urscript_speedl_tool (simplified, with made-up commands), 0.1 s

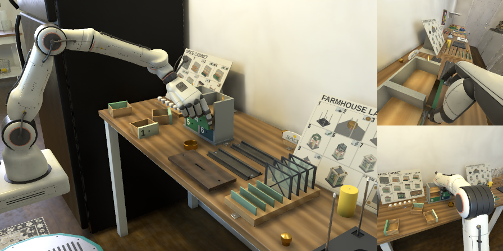R 40 581 1458, 34 91 22, 53 1 -85, 64, tips 20 9 177, 21 124 178, 9 64 89, -14 61 80, -31 60 73. Base. Camera 694, -1 39 92, 100 2 0

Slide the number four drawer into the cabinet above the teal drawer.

speedl(in_tool([0.000, 0.000, 0.000, 0.00, 0.00, 0.00]), a=5)
rq_move(129)
set_thumb([-0.001, -0.018, 0.000])
set_index([-0.002, 0.011, -0.001])
set_middle([0.000, 0.000, 0.000])
set_ring([0.000, 0.000, 0.000])
set_little([0.000, 0.000, 0.000])
set_base([0.000, 0.000, 0.00])
